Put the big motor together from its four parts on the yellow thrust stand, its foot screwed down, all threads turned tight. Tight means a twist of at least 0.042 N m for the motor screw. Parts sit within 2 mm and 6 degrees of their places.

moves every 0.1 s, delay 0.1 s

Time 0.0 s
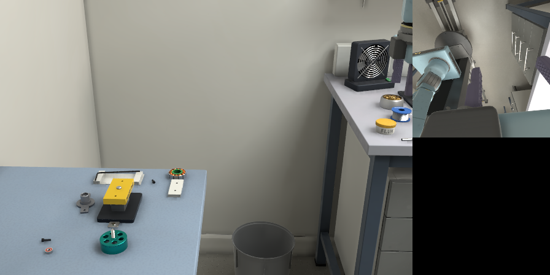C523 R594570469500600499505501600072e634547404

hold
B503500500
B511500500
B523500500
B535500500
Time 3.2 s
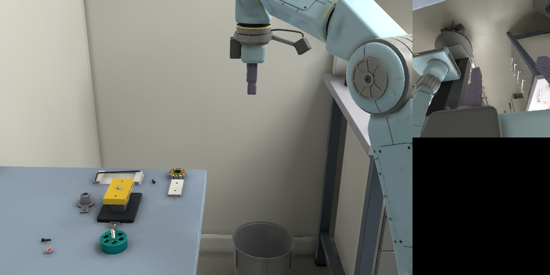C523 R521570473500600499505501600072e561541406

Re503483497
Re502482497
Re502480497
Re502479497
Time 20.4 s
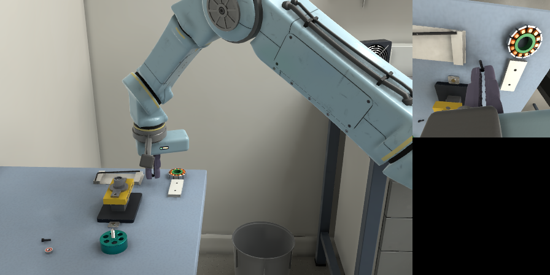C523 R469617477499600507597499524005e513519421

R495487488474517495500e510521530
R493487486471518496500e510527532
R492488486470519499500
R490489486469519501500
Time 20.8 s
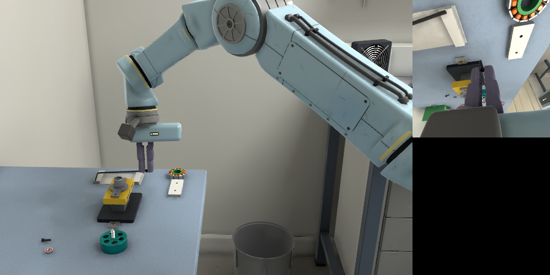C523 R466611471502595469600498499005e516527432

R489489486469519504500
R489489487470519506500
R489489488470519508500
R488491489470518510500
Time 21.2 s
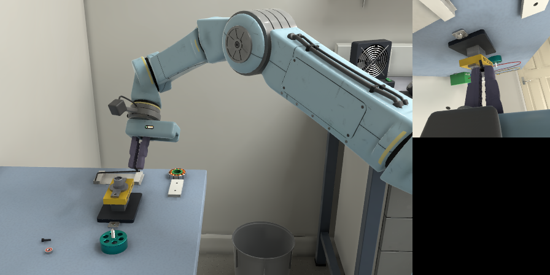C523 R462607465483572433596497472005e520538442

R489494490473517512500
R490496491476516513500
R492499494482512510500
R495501497489508507500
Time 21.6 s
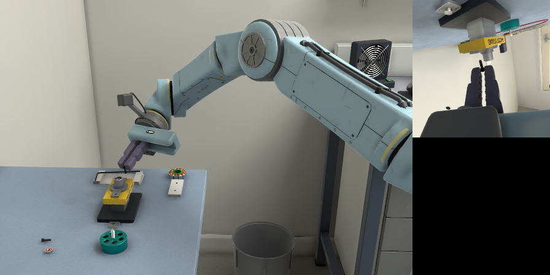C523 R457604461455538419587497450005e527544449

R497501498495504504500
hold
hold
hold
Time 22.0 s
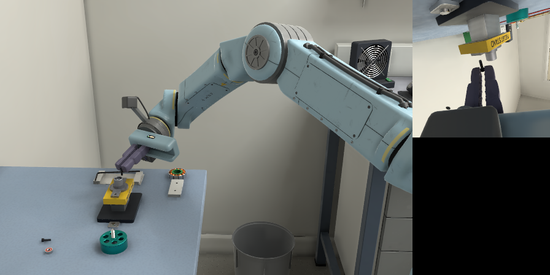C523 R456604461449530419584498446005e529545451

hold
R500502500
R500504500
R500505500
R500505500
R500504500
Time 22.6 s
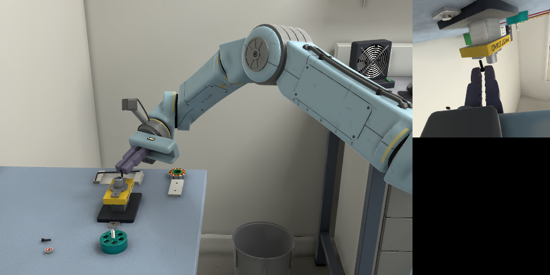C523 R456606461449530419584498446005e529546451

R500503500
R500502500
hold
hold
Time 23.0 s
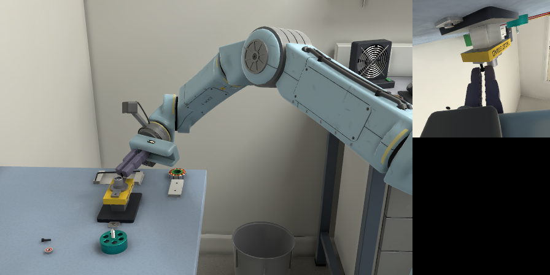C523 R456607461449530419584498446005e529547452

hold
R500501500
R500502500
R500503500
hold
R500504500
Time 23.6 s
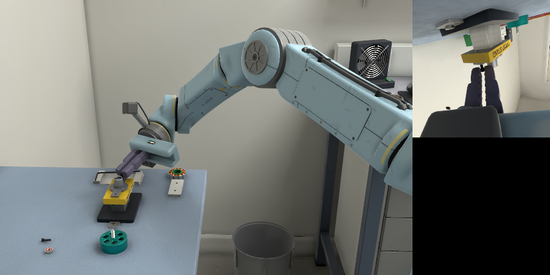C523 R456607461449530419584498446005e529548452

hold
hold
R500501500
R500499500
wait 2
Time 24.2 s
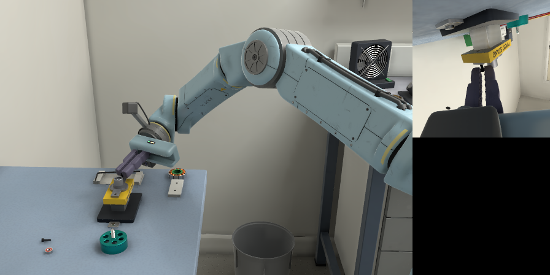C523 R456607461449530419584498446005e529547452

R499500500
R499501500
R500503500
R500504500
